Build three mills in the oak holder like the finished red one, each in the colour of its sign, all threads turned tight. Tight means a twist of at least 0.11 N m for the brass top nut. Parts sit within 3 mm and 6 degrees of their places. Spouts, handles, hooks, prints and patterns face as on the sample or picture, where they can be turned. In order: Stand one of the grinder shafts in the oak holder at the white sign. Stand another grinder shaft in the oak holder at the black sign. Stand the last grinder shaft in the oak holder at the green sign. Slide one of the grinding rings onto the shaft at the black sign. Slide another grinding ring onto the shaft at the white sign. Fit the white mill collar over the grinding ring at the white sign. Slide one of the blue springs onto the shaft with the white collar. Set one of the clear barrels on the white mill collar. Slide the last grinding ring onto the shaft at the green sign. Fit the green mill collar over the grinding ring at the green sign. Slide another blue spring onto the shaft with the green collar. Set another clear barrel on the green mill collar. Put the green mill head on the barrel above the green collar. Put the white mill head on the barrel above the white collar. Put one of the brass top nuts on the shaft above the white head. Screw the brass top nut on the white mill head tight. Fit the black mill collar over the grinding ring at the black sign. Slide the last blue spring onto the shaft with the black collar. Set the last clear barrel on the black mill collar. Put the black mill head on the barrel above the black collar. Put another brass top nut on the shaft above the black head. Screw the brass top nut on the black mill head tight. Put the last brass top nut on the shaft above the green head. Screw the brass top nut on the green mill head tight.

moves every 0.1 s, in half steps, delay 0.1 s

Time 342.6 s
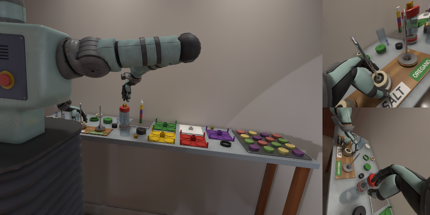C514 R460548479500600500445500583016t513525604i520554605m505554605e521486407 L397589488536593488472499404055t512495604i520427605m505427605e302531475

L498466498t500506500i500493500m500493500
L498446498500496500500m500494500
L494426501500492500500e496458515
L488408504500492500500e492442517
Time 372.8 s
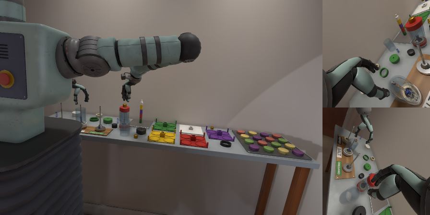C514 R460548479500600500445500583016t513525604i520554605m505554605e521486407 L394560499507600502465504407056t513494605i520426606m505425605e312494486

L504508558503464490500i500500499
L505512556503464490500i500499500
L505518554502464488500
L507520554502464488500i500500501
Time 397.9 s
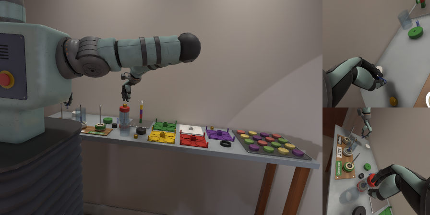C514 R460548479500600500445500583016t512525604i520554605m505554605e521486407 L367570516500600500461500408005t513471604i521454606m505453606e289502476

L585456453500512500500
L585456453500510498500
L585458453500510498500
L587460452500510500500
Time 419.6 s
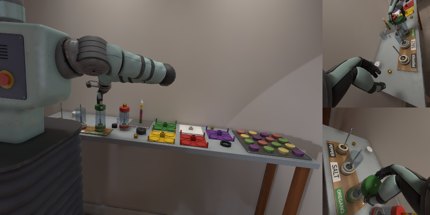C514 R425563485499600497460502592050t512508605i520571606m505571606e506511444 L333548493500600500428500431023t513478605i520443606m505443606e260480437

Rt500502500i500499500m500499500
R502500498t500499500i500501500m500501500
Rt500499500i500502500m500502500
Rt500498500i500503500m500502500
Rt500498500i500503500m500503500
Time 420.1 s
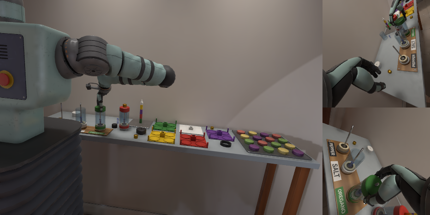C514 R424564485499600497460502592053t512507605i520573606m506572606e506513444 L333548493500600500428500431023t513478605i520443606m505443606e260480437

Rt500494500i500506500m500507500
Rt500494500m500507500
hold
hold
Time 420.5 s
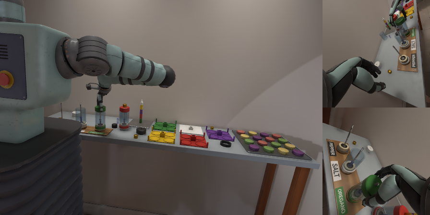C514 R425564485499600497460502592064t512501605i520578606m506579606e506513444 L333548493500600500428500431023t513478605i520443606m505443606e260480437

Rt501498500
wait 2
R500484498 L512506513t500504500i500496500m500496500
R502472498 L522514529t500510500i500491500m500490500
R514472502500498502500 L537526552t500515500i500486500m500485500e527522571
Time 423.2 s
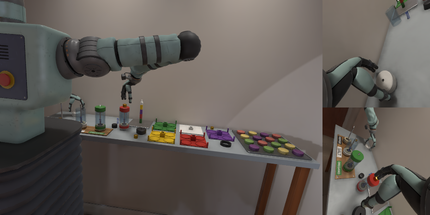C514 R461548479500600500445500583068t513499605i520579606m506580606e521484406 L367587542500600500428500431068t513501605i520421606m505421606e300513481

L498518498e510508501
hold
L499498496
Lt500499500i500501500m500502500
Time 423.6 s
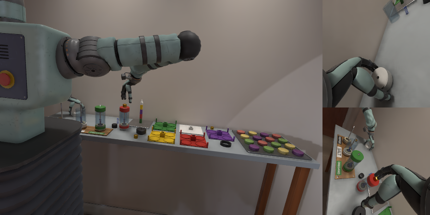C514 R461548479500600500445500583068t513499605i520579606m506580606e521484406 L367592542500600500428500431068t513501605i520421606m505421606e302515481

Lt500497500i500503500m500504500
hold
Lt500497500i500503500m500504500
Lt500498500i500503500m500505500
Lt500497500m500505500
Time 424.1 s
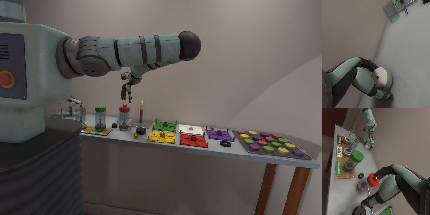C514 R461548479500600500445500583068t513499605i520579606m506580606e521484406 L367592542500600500428500431060t513498605i520425606m505426606e302515481

Li500503500m500505500
Li500503500m500505500
Lt500497500m500505500
Li500503500m500506500
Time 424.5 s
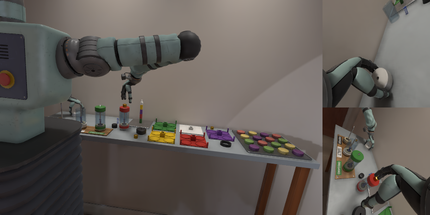C514 R461548479500600500445500583068t513499605i520579606m506580606e521484406 L367592542500600500428500431053t513496605i520428606m505431606e302515481

Lt500502500i500503500m500500499
Li500503499
Li500503499
Lt500502500i500504500
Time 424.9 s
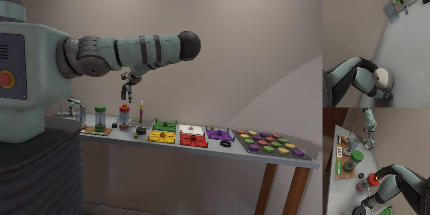C514 R461548479500600500445500583068t513499605i520579606m506580606e521484406 L367592542500600500428500431053t513497605i520431605m505432605e302515481

Li500505500
Lt500502499i500505500
Lt500499500i499500500m500501500
Lt500493500i500501500m500503500
Lt500490501m500504500
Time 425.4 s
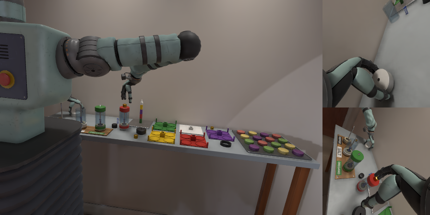C514 R461548479500600500445500583068t513499605i520579606m506580606e521484406 L367592542500600500428500431054t513500604i520435605m505431605e302515481

Lt500492501i500503500
Lt501492500i499506499m500504499
hold
hold
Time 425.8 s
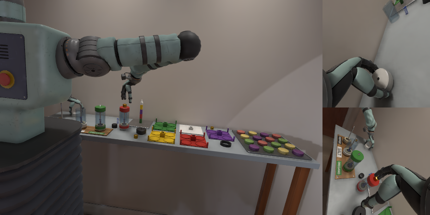C514 R461548479500600500445500583068t513499605i520579606m506580606e521484406 L367592542500600500428500431050t513496605i520434605m505434605e302515481

L500484498m500503500
L499468496
L504452485
L512438472
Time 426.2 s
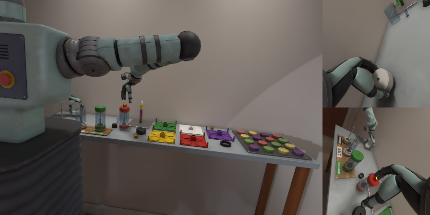C514 R461548479500600500445500583068t513499605i520579606m506580606e521484406 L367586541500600500428500431050t513497605i520434605m505435605e300511481

L522430455
L531428442
L536432433
L539436428
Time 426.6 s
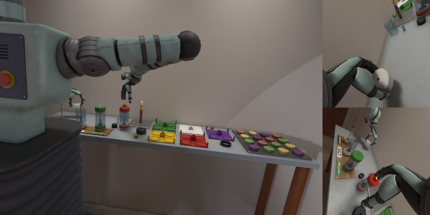C514 R461548479500600500445500583068t513499605i520579606m506580606e521484406 L372573531500600501428500431050t513497605i520434605m505435605e296504480

L541440426
L542444424
L542448422
L542448420
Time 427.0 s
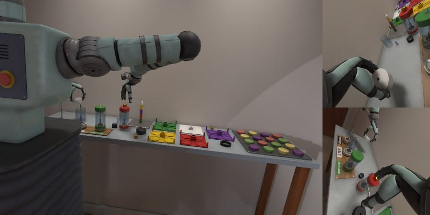C514 R461548479500600500445500583068t513499605i520579606m506580606e521484406 L382561516500600501428500431050t513497605i520434605m505435605e295497480

L544452420
L544458418t499492500i500505500e534468514
L542466420
L539476428
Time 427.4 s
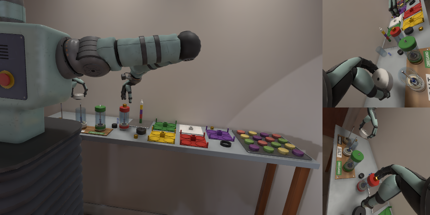C514 R461548479500600500445500583068t513499605i520579606m506580606e521484406 L392551496500600500428500431050t512497605i520434605m505435605e303490483

L527492448
L516506466
L506506483
L499500494500502498500
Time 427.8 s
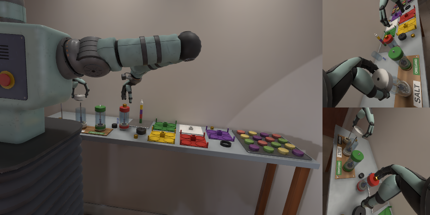C514 R461548479500600500445500583068t513499605i520579606m506580606e521484406 L397551488500600500428500431050t512497605i520434606m505435605e308490485

hold
L498498498
L498500498t502492500
L500506500
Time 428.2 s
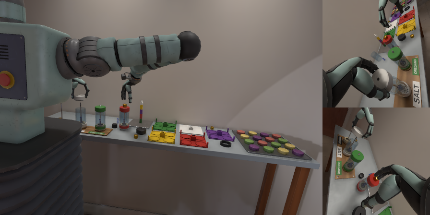C514 R461548479500600500445500583068t513499605i520579606m506580606e521484406 L397551488500600500427500431050t512497605i520434606m505435605e308490485

L502512502
L500516502
L498516500
L498520498
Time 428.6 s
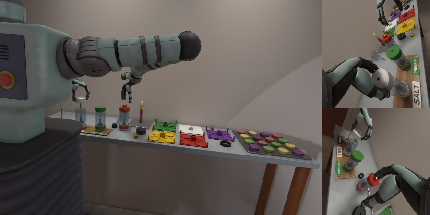C514 R461548479500600500445500583068t513499605i520579606m506580606e521484406 L398555489500600500427500431050t513497604i520434606m505435605e308493485

L498526498
R498496498 L498528498
L498526498
L498522498
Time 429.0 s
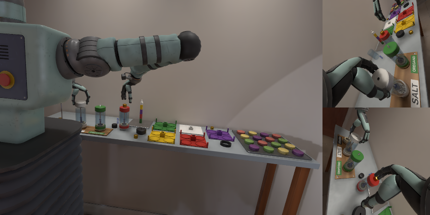C514 R461548479500600500445500583068t513499605i520579606m506580606e521484406 L398561489500600500427500431050t513497604i520434606m505435605e309498486

L497516496t500494500i500504499m500502499
L497506496t500498500i500501500m500501500
Lt500501500i500499500m500499500
Lt500501500i500498500m500498500
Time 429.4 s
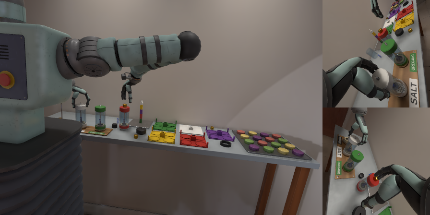C514 R461548479500600500445500583068t513499605i520579606m506580606e521484406 L398564489500600500427500431051t513498604i521434606m505434605e309501485

Lt500502500i500498500m500498500
Lt500502500i500497500m500497500
Lt500505500i500493500m500493500
Lt500506500i500488500m500488500
Lt500503500i500490500
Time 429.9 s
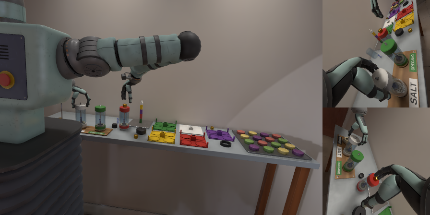C514 R461548479500600500445500583068t513499605i520579606m506580606e521484406 L398564489500600500427500431060t513501604i521428606m505429605e309501485

Lt500499500
Lt500497500
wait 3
Li499500500
hold
hold
L496498499
hold
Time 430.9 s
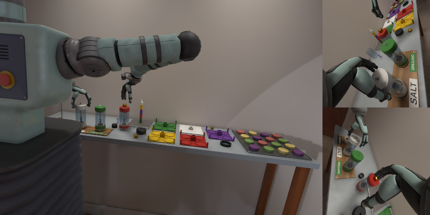C514 R461548479500600500445500583068t513499605i520579606m506580606e521484406 L398564489500600500427500431068t513501604i520420606m505420605e309501485

hold
hold
R505512493500494500500t500504500i500496500m500495500 L498482498
R515532488500486500500t500509500i500490500m500489500 L496470499
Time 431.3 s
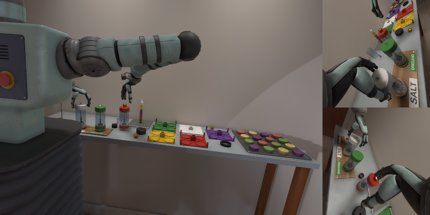C514 R461549479500600500444500583068t513499605i520579606m506580606e521484406 L397564489500600500427500431068t513501604i520420606m505420605e309501485

R528554482500476500500t500510500i500490500m500489500 L482466500
R536570479500468498500t500509500i500490500m500488500 L462466501
R537582477500464498500t500509500i500491500m500495500 L434470503
R537586477500464500500t500509500i500495500m500494500 L410474504
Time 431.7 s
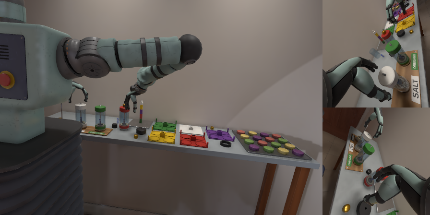C514 R468562475500600500429500570045t513509605i520567606m506567606e521487405 L392557489500600500427500431068t513501604i520420606m505420605e304496484

R534586479502464500500t500498499i500498499m500498499 L398478505
R528582482502466498500t500502499i500496499m500494499 L396480506
R519564487500472498500t500502500i500498500m500498500 L396482506
R509544493500480498500t500503500m500499500 L394484506
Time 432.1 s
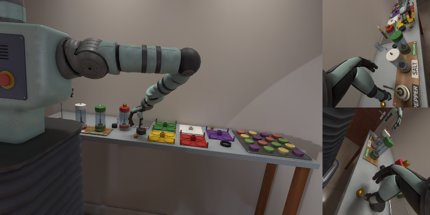C514 R475582471499600500414500550037t513513604i520562605m506562605e522497406 L370552491501600500427501431068t513501604i520420606m505420605e283490472

R501520496t500507499i499497500m500498499 L394484506e427464409
R500502498t500501500i500499500m500499500 L396486506e442462409
Rt500501500i500501500m500501500 L400488503
Ri500502500 L406488504
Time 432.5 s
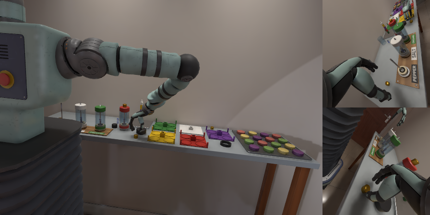C514 R476586471500600500411500545031t513517604i520560605m506561605e522502408 L345549492501600500427501431068t513501604i520420606m505420605e264481447

Rm500501500 L428490503
L452494502
L476496501
L492498501500500502500
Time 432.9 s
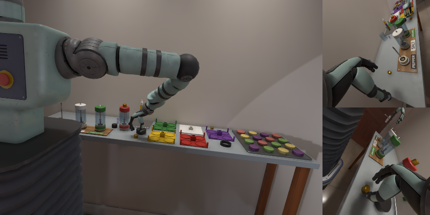C514 R475586471500600500411500545033t513517604i520562605m506562605e522502408 L333548493501600500427501431068t513501604i520420606m505420605e260478437

R500498498
hold
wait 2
L502496498
hold
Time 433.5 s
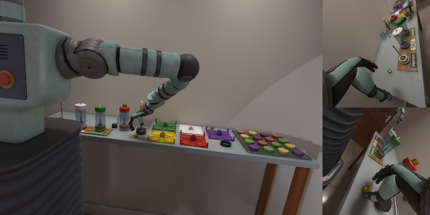C514 R476586471500600500411500545033t513517604i520562605m506562605e522502408 L333548493500600500427500431068t513501604i520420606m505420605e260478437

hold
L499498496
hold
L500498498
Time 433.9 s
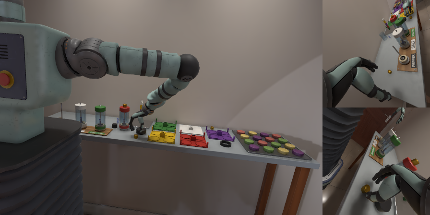C514 R476586471500600500411500545033t513517604i520562605m506562605e522502408 L333548493500600500427500431068t513501604i520420606m505420605e260478437

R498506498
R498520500
R498532500e498520512
R498534498
